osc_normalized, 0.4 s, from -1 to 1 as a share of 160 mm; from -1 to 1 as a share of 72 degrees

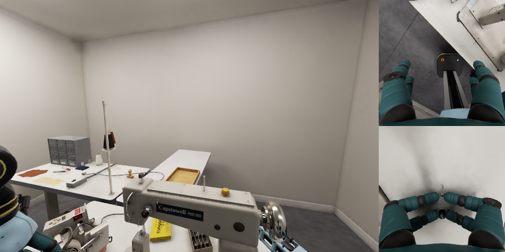R 457 -482 -8, 0 0 -100, 56 -83 0, 6, tips 19 -11 108, 19 11 107, -19 13 108, -19 -13 108. L 439 136 325, 0 0 -100, 0 -100 0, 112, tips 19 66 131, 19 -66 131, -19 -66 131, -19 66 131. Base. Head -29 7. Camera 134 -45 629, 87 -48 -13, -48 -88 0

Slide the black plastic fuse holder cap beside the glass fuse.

[0.000, 0.000, 0.000, 0.000, 0.000, 0.000, 0.72, 0.000, -0.027, 0.008, 0.000, 0.030, 0.014, 0.000, 0.029, 0.014, 0.000, -0.034, 0.013, 0.000, 0.000, 0.000, 0.000, 0.000, 0.000, -1.00, 0.000, 0.000, 0.000, 0.000, 0.000, 0.000, 0.000, 0.000, 0.000, 0.000, 0.000, 0.000, 0.000, 0.000, 0.000, 0.000, 0.000]
